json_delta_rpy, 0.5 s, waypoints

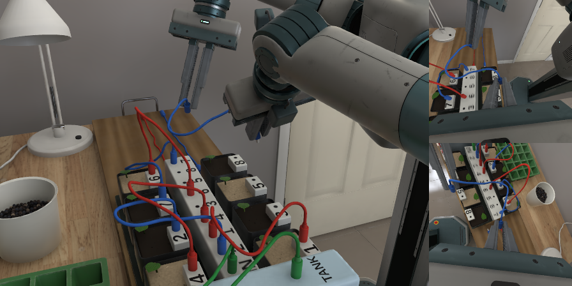R 526 116 218, 25 34 -90, 96 -23 18, 12. L 406 237 213, 4 -68 -73, -95 -26 20, 12. Base. Camera 499 880 520, -3 -89 -46, -100 3 -1

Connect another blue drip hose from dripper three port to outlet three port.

{"right": {"position": {"x": -16.6, "y": 163.8, "z": -4.5}, "rotation": {"roll": 24.2, "pitch": -1.5, "yaw": -11.0}, "grip": 0.00}, "left": {"position": {"x": -24.8, "y": 91.5, "z": -16.0}, "rotation": {"roll": -0.5, "pitch": -11.3, "yaw": -3.2}, "grip": 0.00}, "base": {"forward": 0.0, "left": -0.2, "turn_left": 0.0}}
